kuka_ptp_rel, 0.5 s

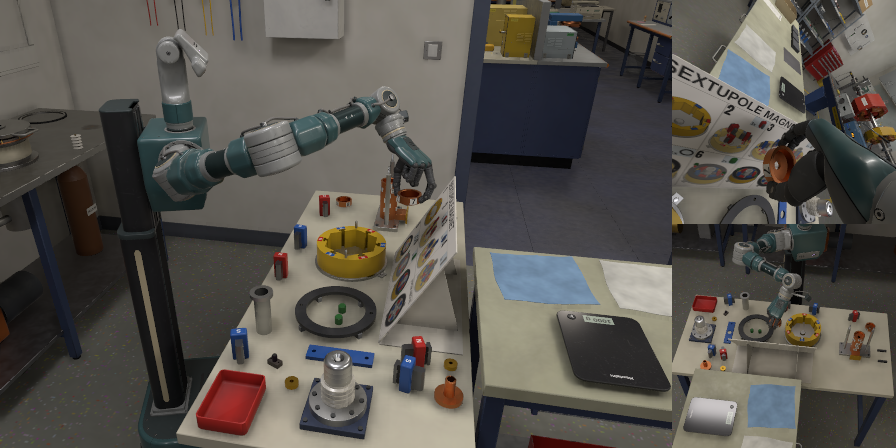R joints 122 42 -110 84 74 -96 72, 617 -282 1091, -13 -15 -98, 76 -64 -1, 51, tips 16 13 124, 25 78 125, 6 80 125, -10 43 56, -22 42 51. Torso joints 621. Base. Camera 283 -1399 1601, 12 88 -46, 99 -13 0

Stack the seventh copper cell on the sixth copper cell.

PTP_REL {A1 -1.20, A2 -7.15, A3 -0.10, A4 -4.48, A5 1.96, A6 -0.11, A7 3.27}
GRIP(36.3)
